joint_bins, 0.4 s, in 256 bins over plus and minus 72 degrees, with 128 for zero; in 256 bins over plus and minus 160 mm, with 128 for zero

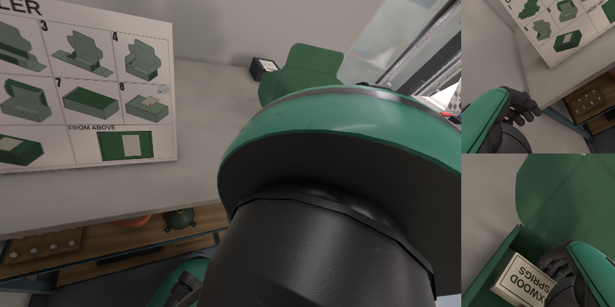R joints -33 9 99 133 67 -91 -2, 104 -585 849, -1 0 -100, 68 -73 -1, 49, tips 16 14 124, 21 79 125, 4 78 125, -12 78 122, -28 90 109. L joints 55 60 -7 130 86 -98 10, 439 219 966, -2 2 -100, -77 64 2, 62, tips 15 -8 124, 21 -86 125, 4 -85 125, -13 -86 121, -27 -88 109. Torso joints 135. Base. Head -62 42. Camera 155 -74 1166, 15 -66 -74, -85 -47 24

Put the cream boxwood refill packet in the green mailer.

131 121 119 127 121 136 122 92 128 124 130 128 129 129 129 130 129 128 130 128 128 128 128 128 128 128 128 128 128 128 166 128 128 128 128 128 128 128 128 128 128 128 128 128 128 128 128 128 128 128 128 128
